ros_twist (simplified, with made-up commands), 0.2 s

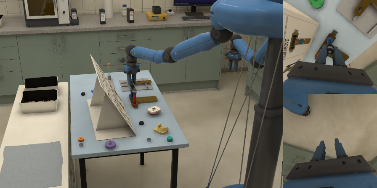R 600 -308 107, 0 0 -100, 94 34 0, 33. L 652 468 115, 0 0 -100, 15 -99 0, 24. Base. Camera -1385 1328 1065, 82 -38 -42, -41 -91 0

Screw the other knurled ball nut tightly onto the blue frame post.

right_twist: {linear: {x: 0.000, y: 0.000, z: 0.000}, angular: {x: 0.00, y: 0.00, z: 0.00}}
right_gripper: {position: 0.033}
left_twist: {linear: {x: 0.000, y: 0.000, z: 0.000}, angular: {x: 0.00, y: 0.00, z: -1.94}}
left_gripper: {position: 0.000}
cmd_vel: {linear: {x: 0.000, y: 0.000}, angular: {z: 0.00}}
